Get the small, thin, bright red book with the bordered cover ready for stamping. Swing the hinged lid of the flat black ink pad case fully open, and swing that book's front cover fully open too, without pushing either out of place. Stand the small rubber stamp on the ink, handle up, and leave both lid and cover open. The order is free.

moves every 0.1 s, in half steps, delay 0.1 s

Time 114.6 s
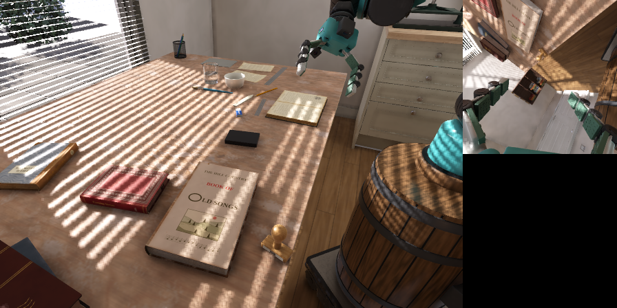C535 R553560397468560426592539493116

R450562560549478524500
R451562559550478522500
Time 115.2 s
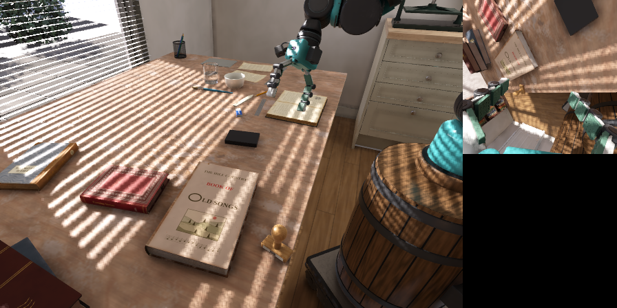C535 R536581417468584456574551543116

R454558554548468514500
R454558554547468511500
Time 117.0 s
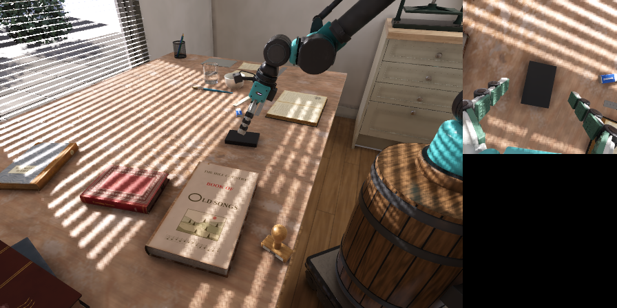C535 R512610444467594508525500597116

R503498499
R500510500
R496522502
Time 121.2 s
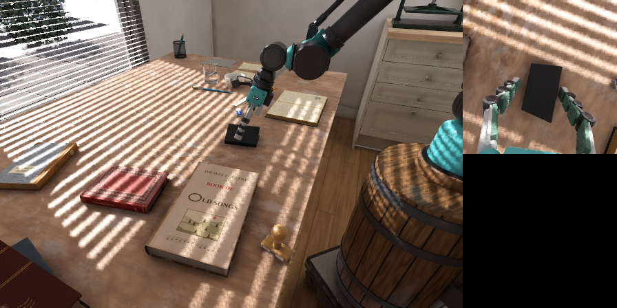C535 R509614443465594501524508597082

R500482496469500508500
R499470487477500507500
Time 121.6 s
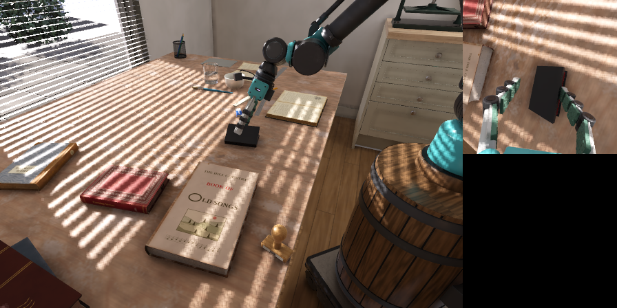C535 R509611441459588477523535591082

R493458455493500503500
R489466450493500503500
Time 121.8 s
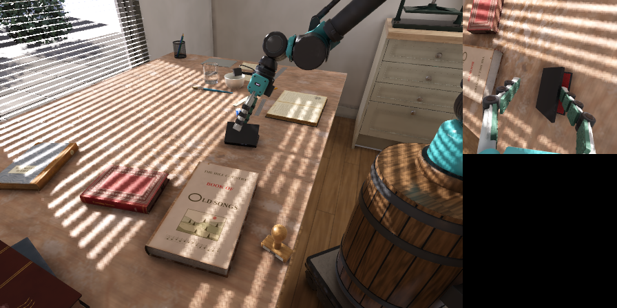C535 R508606438458587474523538590082

R486476444493500503500
R487492442492500502500
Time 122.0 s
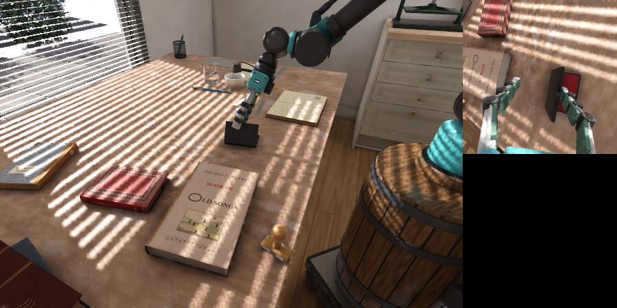C535 R507602432458586472523540589082

R486510439489500502500
R488526445485500505500
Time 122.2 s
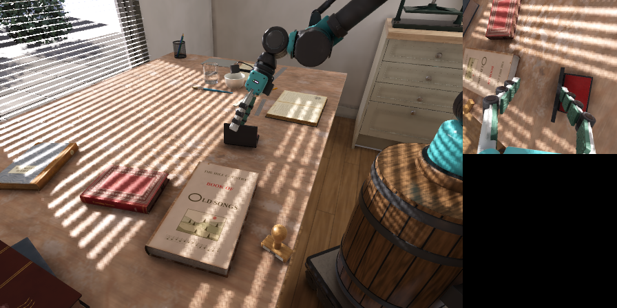C535 R505602426457585470522542588082

R490538453482500505500
R494540468482500505500
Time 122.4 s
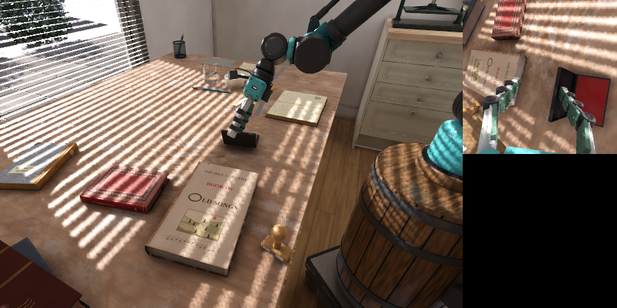C535 R503605420456583466522547585082

R498538480485498505500
R501530491489498502500
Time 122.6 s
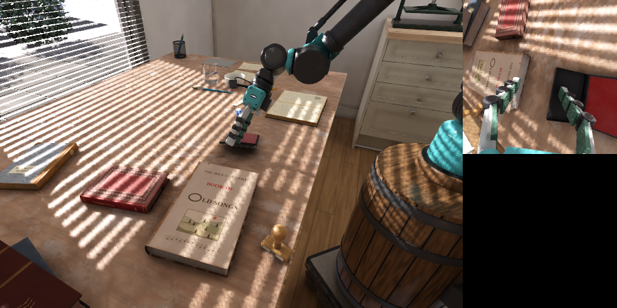C535 R502609416454580460521553582082

R500520496
R504510498
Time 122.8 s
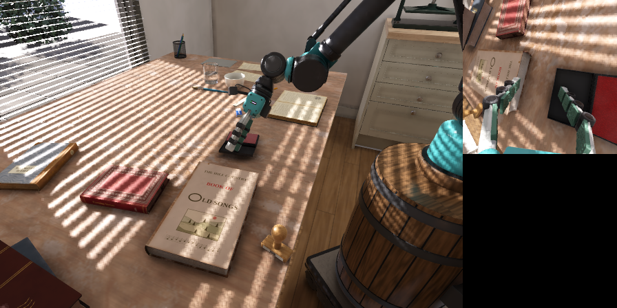C535 R502613415453577457520557580082

R503502499
hold
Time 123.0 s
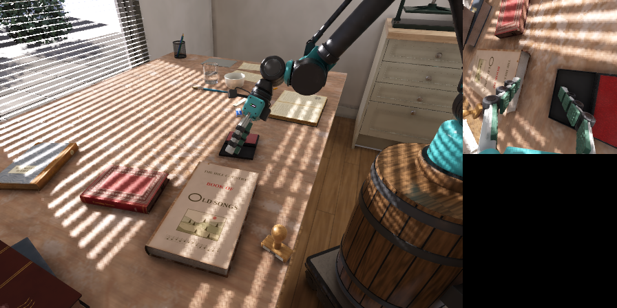C535 R502615414454577456520557579082

hold
hold
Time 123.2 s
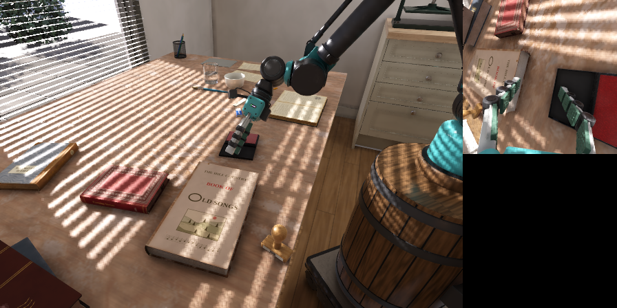C535 R502615415454577456520557580082

R493474496
R479452492503500499463
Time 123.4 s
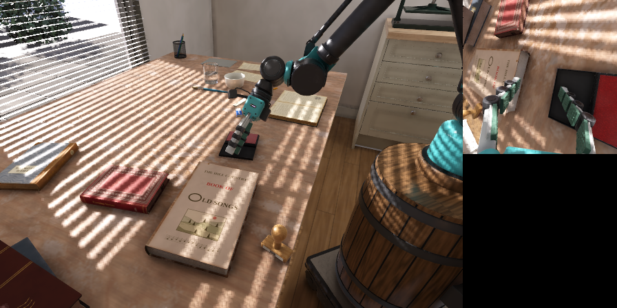C535 R502615415454577456520557580082

R457440482506500499500
R433436474507500497500
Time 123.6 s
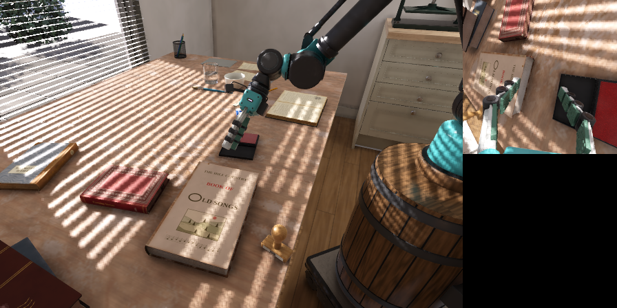C535 R499609413454578457520556580082

R416446468508498498500
R407460464507498500500
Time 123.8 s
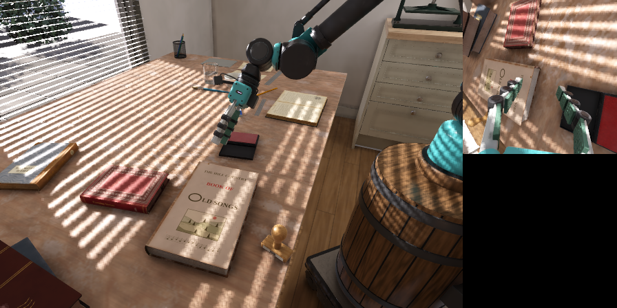C535 R490602410456580459521553582068

R400474463507498500500
R400486463507500500500
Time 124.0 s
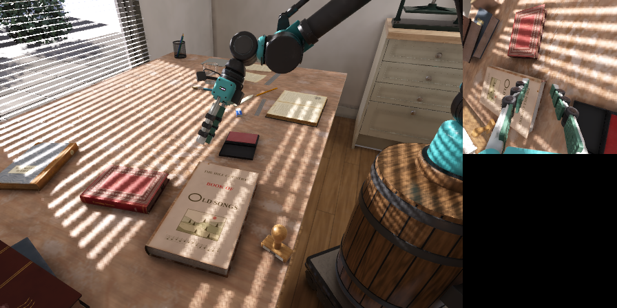C535 R482599407457581461521551584047

R400498463507500500500
R400510463507498500500
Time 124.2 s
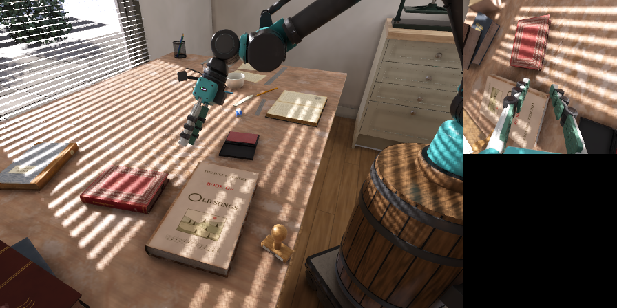C535 R471598403458583463521548585045

R405526466507498500500
R415536470507500500500
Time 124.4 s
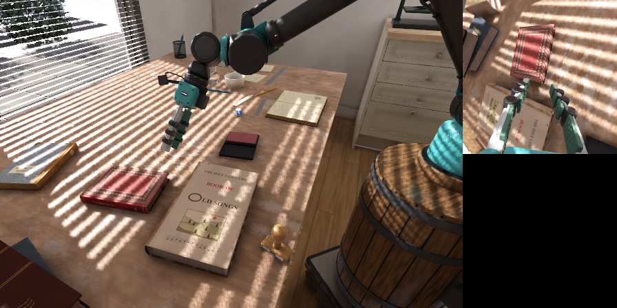C535 R458600398460585466520545587045

R438538477506500502500
R464532486
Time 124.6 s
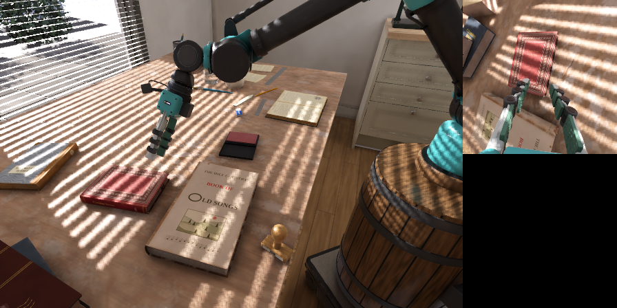C535 R449604395460586468520542588045

R486518496
hold
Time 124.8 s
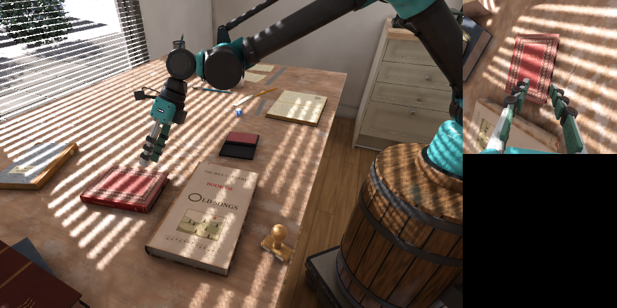C535 R446607395460586469520542589045

hold
R503496499
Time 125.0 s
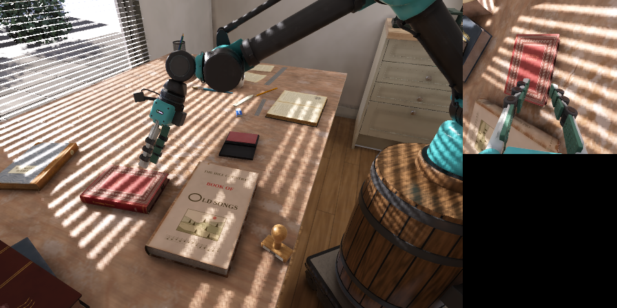C535 R445608394460586468520542589045

R501500498
R497512498
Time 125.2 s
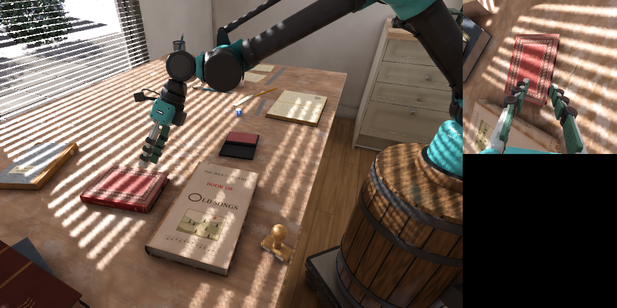C535 R445608394459586468520542589045

R495526497
R497530493500502500500
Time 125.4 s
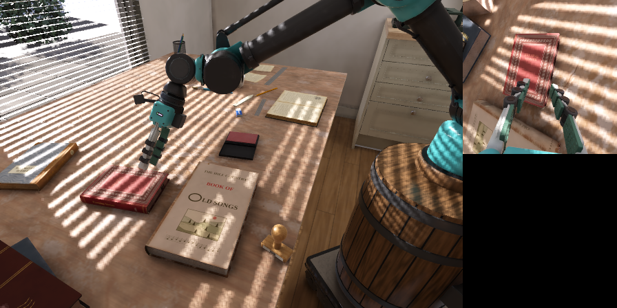C535 R445610394459586468520542589045

R499528490
R499516487500500500500
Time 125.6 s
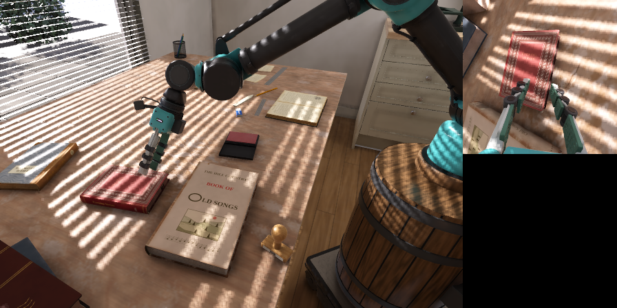C535 R444614393459586469521542588045

R499502487
R500490493
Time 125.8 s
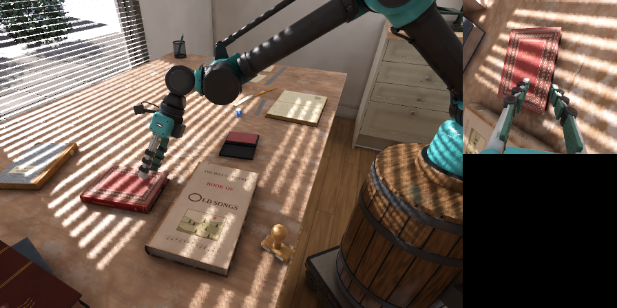C535 R444616392459586469521542588045

R500484496
R501474498
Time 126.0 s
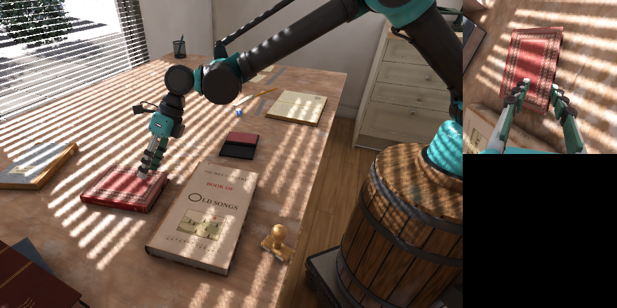C535 R444615391459586469521542588045

R502466497
R502456494
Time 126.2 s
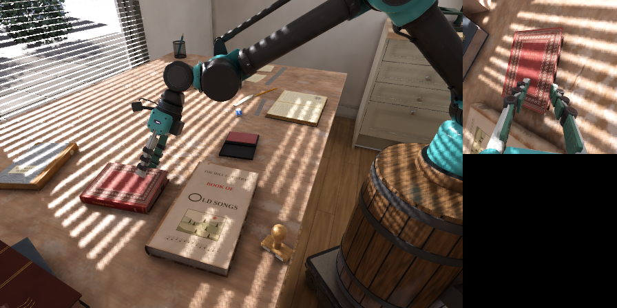C535 R444612391459586469521542588045

R499448490
R496440481503500499500
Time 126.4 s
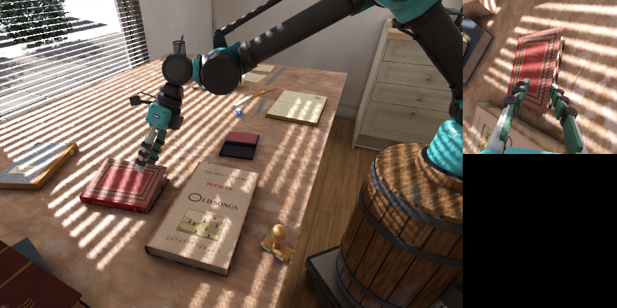C535 R444608390459586469521542588045

R495436471506500499500
R492434452513500499500
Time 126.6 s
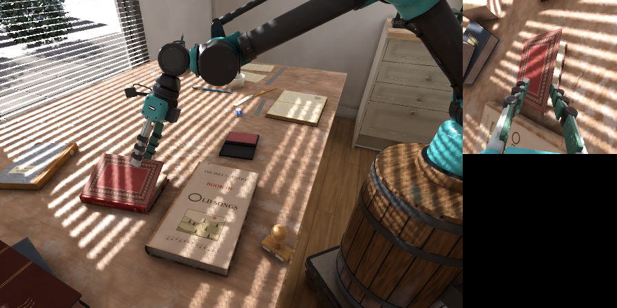C535 R443603389460586469521541589045

R489438439518500497500
R484452421524500496500
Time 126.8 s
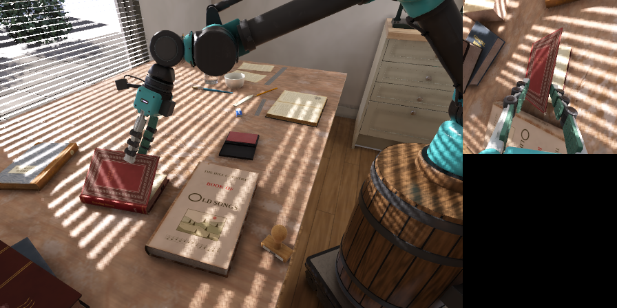C535 R442594383461589475521535591045

R481470410528500497500
R480492404534500495500
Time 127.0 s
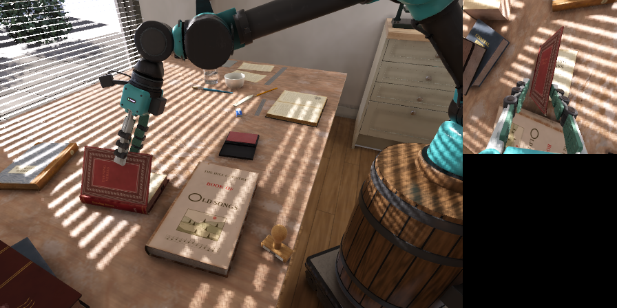C535 R440590374463591484522526594045

R481510407535500494500
R483526415529500495500
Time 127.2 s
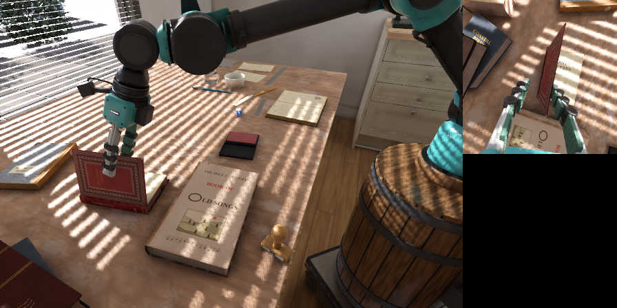C535 R437590364465594496522513597045

R487538428525500497500
R489542439523500498500
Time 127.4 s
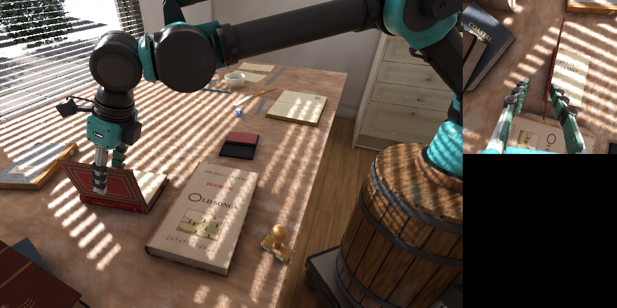C535 R435594355467594506523502597045

R490542444521500497500
R491538454517500496500
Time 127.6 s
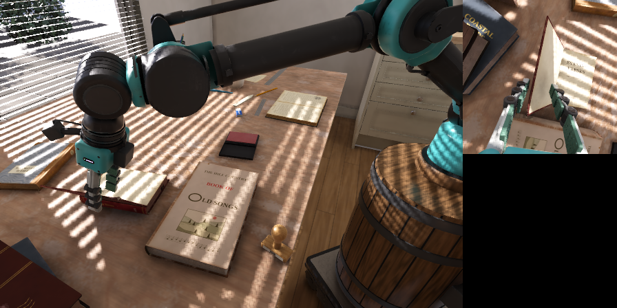C535 R434599348468594514522493597045

R492532460511500498500
R494524468
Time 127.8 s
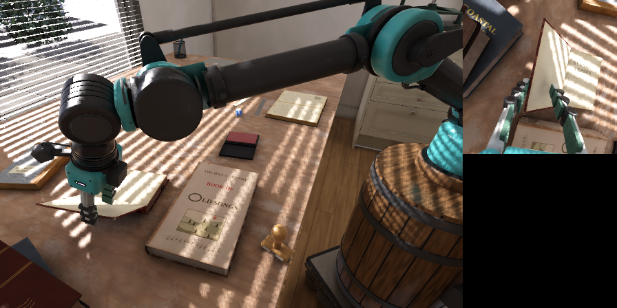C535 R433603344470593519522487597045

R497514472
R499506487
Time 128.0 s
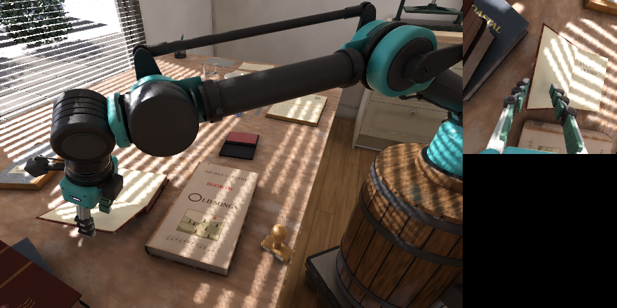C535 R432606340470593520522486596045

R500500496
hold
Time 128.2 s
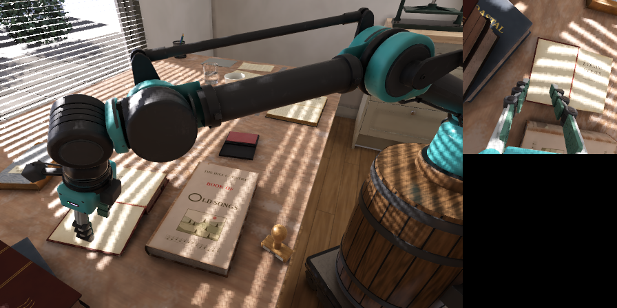C535 R432607339470593520522486596045

hold
R517482499
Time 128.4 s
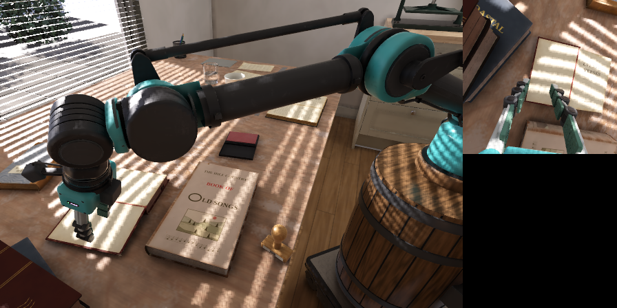C535 R432607339470593520522486597045

R539466499500500500517
R564460496499498502500
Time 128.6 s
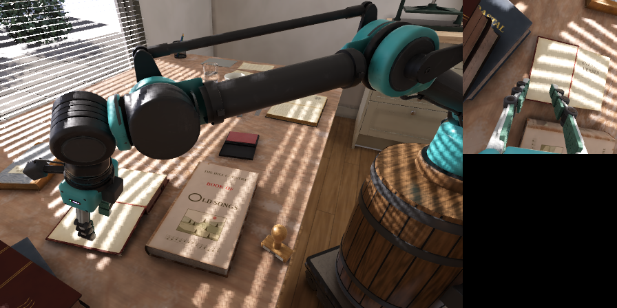C535 R434604339470593520522486597045

R585460497497496501500
R598464496496494500500
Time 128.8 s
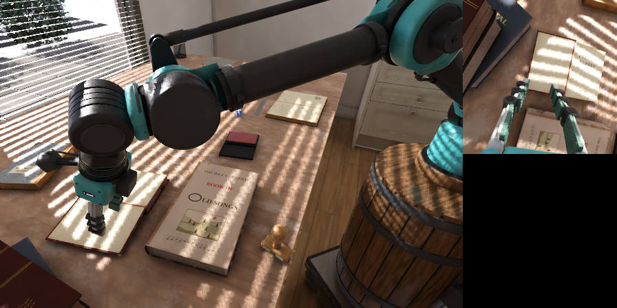C535 R441601338469593519521487597049

R602470496496496500500
R602476496496496500500
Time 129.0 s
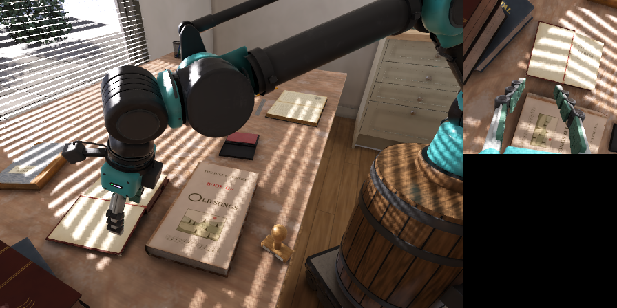C535 R452597338468593517519489597062

R603480494496494500500
R603482494496494500500
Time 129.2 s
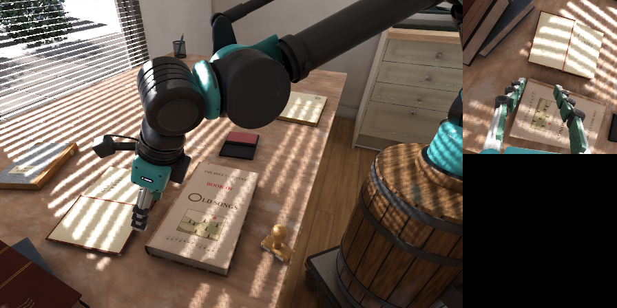C535 R463595338467593515518491598062

R604484497495496497500
R604486497495496497500
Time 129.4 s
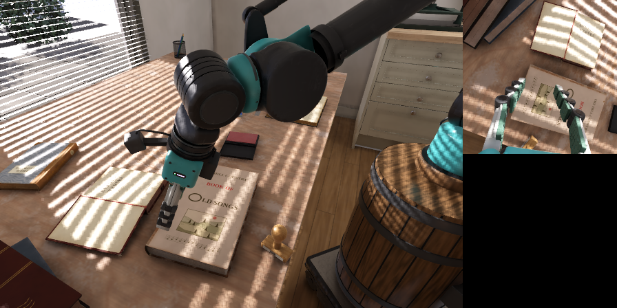C535 R475593337467593513516492598062

R605490495496496500500
R605492495496496500500
